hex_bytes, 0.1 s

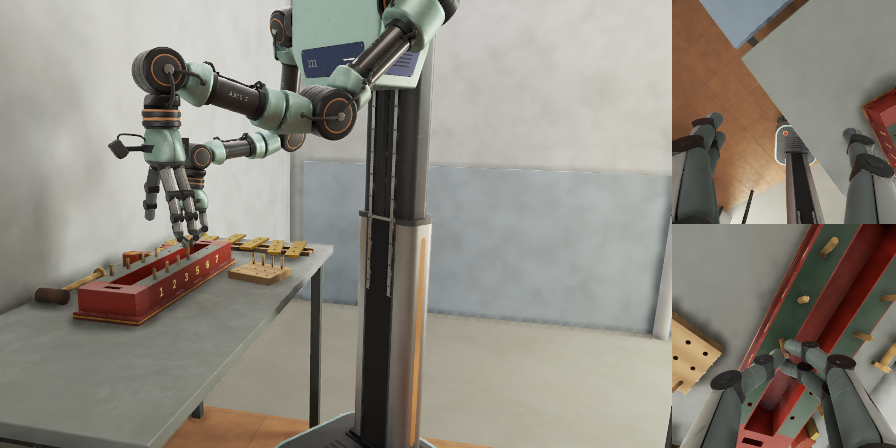R -399 338 1379, -9 99 -9, -94 -11 -33, 0, tips 0 -8 145, 12 9 147, -12 3 144. L -276 167 831, 0 100 0, -64 0 77, 126, tips 0 75 145, 12 -74 147, -12 -74 147. Base. Camera 1222, 0 20 98, 100 -2 0

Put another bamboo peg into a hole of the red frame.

7FC7FF814800800800FFF800800800800800800800800800800800800800800800000800800800800800800800800800800800800
